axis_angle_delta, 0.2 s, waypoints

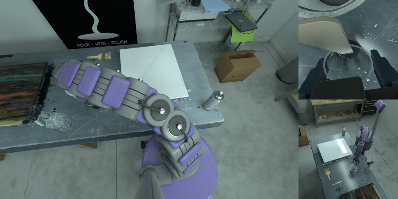R 424 451 75, 1 1 -100, 73 -69 0, 83. Base. Camera 35 138 806, 44 -6 -90, -14 -99 0

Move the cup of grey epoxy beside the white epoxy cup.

position: 0.0 0.1 0.1; gripper: 9.4
base: 0.0 0.0 0.0
